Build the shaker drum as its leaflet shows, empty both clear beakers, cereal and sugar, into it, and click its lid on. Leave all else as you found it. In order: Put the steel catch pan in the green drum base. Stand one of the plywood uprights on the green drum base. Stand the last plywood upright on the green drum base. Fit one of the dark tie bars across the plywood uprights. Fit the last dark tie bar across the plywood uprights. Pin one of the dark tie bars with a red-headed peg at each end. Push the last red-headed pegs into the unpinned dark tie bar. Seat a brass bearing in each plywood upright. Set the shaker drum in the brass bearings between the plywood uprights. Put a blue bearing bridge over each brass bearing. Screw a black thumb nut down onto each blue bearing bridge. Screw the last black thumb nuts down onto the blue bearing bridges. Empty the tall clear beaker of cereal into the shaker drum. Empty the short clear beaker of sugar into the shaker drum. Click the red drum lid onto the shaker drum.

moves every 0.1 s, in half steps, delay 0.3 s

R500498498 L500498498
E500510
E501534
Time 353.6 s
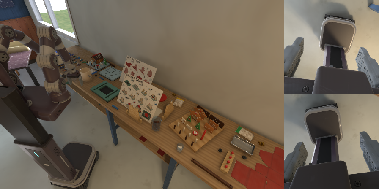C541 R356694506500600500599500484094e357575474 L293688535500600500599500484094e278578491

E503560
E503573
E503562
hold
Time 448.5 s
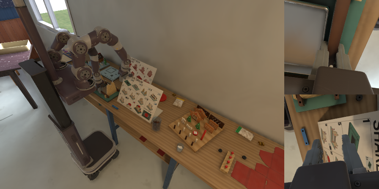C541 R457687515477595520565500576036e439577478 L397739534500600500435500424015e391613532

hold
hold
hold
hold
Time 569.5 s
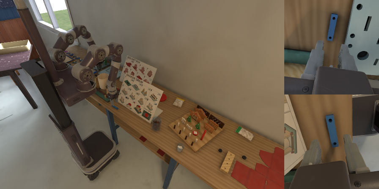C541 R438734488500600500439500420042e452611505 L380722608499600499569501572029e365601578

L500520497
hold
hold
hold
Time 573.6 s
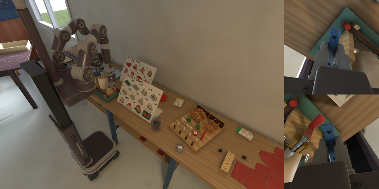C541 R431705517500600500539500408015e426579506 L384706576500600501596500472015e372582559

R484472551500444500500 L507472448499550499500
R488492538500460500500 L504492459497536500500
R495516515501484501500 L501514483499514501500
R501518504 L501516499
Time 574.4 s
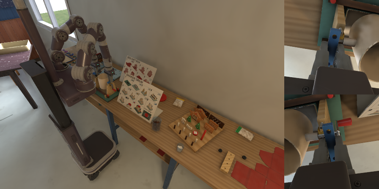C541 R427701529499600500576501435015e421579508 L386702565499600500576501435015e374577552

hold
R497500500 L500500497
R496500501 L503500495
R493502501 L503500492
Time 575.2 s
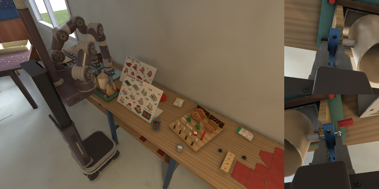C541 R426702530500600500576501435015e420579509 L387703564499600500576501435015e375578552

R493502501 L502502493
R493504501 L502504493
R497506500 L503506495
R499508499 L500508497
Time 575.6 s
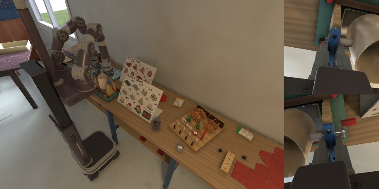C541 R424703531501600500576500435015e419580509 L388703563499600500576501436015e376578551

R500510497 L499508499
R500510497 L499508499
R499508499 L500508497
R499508499 L500508497
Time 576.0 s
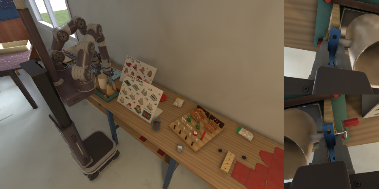C541 R424704531501600500576500435015e419582511 L388705563500600500576501436015e377580552

R500508497 L497510497
R500510497 L497510497
R499510499 L500508497
R497508497 L500508497
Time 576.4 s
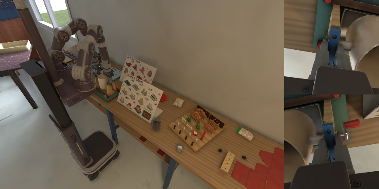C541 R424707531501600500576500435015e419583512 L388707563499600500576501436015e378582553

R499508496 L499508499
R500510497 L499510499
R500498497 L500498497
hold
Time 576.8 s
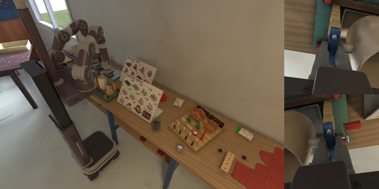C541 R424709531501600501576500435015e419585513 L388710563500600500576501436015e379584553

L499498499
hold
hold
hold
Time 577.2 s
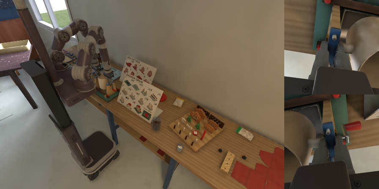C541 R424709531501600500576500435015e419585513 L388709562499600500576501436015e379584553

R499502499 L499502499
R499504499 L499504499
hold
L499504499500500500500
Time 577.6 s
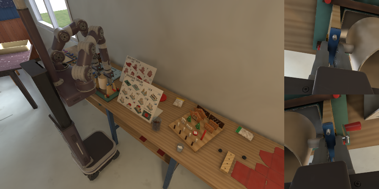C541 R424709531501600500576500435015e419585513 L388709562500600500576501436015e379584553

hold
hold
R499498499
hold
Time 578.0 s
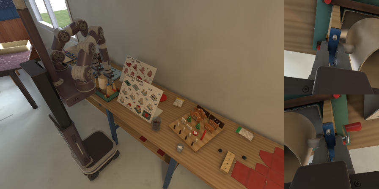C541 R424709531500600501576500435015e419585513 L388709563500600501576500436015e379584554

hold
hold
R499498499500500500513 L497502497500502500513
L497500497
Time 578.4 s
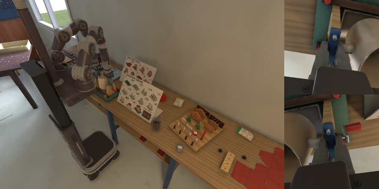C541 R424709531501600500576500435015e419585513 L388709563500600501576500436015e379584554

hold
R500500497
hold
hold
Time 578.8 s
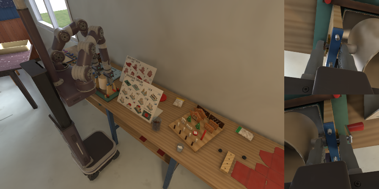C541 R424709531501600500576500435028e419585513 L388709563500600501576500435028e379583554

hold
hold
R500482497 L500484497
R503462495 L500464497500502500500
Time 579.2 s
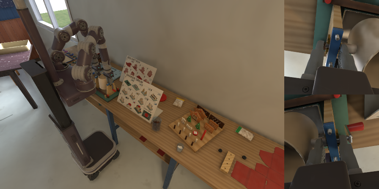C541 R424709531501600500576500435028e419585513 L388709563500600500576500435028e379583554

R514440485 L500442497500518500500
R526434475 L499430496500536500500
R541460461 L500436497500554500500
R548494455 L501448499499566501500
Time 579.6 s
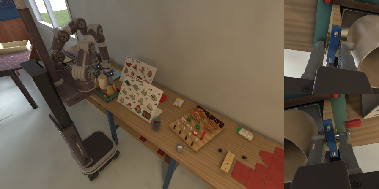C541 R425702530501600500576500435028e419579508 L388702563500600500572500431028e376577551

R539514466 L501460499499564501500
R525518480 L503468500500554500500
R509510489 L500478500500538500500
R500502494 L496484498500526500500
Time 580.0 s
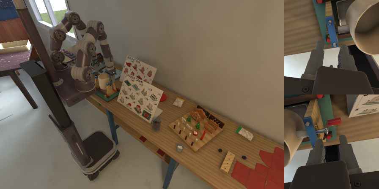C541 R433697523500600501576500435028e424574503 L388691562500600500541500409028e371570546

hold
hold
L500498497499500501500
hold
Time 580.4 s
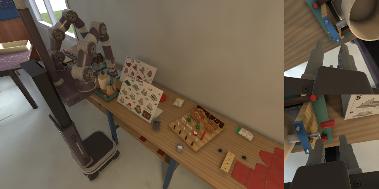C541 R435700521501600500576500435028e427576503 L388687562500600500515500401028e368566543

hold
hold
hold
B500498500
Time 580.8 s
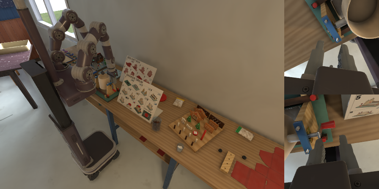C541 R435700521501600500576500435028e427576503 L388687562500600499515499401028e368566543

B500493500
B500488500
B500483500
L503498495 B500478500
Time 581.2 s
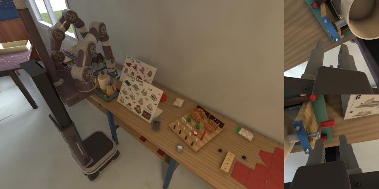C541 R436699521501600500576499435028e428576502 L389687562500600499515499401028e369566543

B500473500
B500469500
B500464501
B500460501
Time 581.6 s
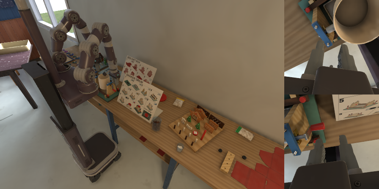C541 R443700514501600500576500435028e435576496 L396687556500600499515499401028e376566536

B500456500
B500452500
B500449500
B500444500
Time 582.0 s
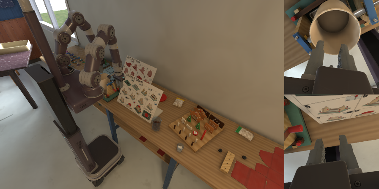C541 R456700503501600500576499435028e448576485 L408687544500600499515499401028e389566525

B501441501
B501439501
B500436500
B500433500
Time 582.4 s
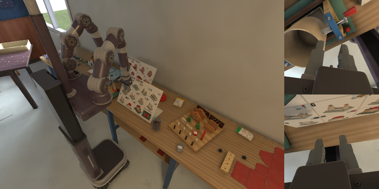C541 R474700487501600500576500435028e466576469 L427687528500600499515499401028e407566509

B500432501
B500429501
B500429500
B500428500
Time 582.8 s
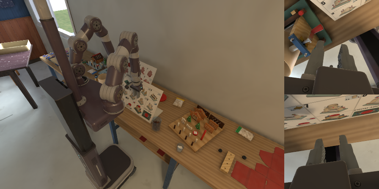C541 R493700471501600500576500436028e482576455 L446687512500600499515499401028e423566495

B500427501
B500425501
B500427500
B500425500
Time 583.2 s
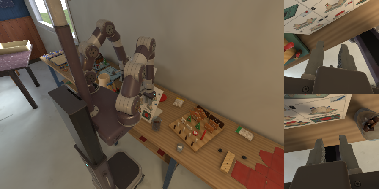C541 R520700447501600500577500436028e512576429 L472687488500600499516499401028e453566469

B501426501
B501428501
B500430500
B500429500
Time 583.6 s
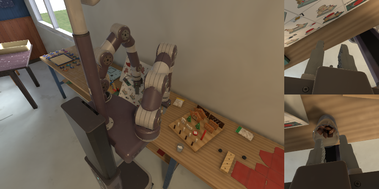C541 R545700426501600500577500436028e537576408 L497687467500600499516500401028e477566448

B500432501
B500434501
B500437500
B500440500
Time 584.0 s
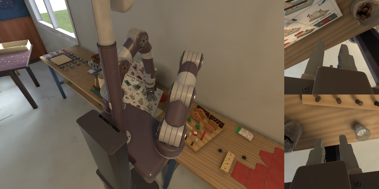C541 R568700406501600500577500436028e560576388 L520687447500600500516500401028e500566428

B500443500
B500445501
B500449501
B500452500
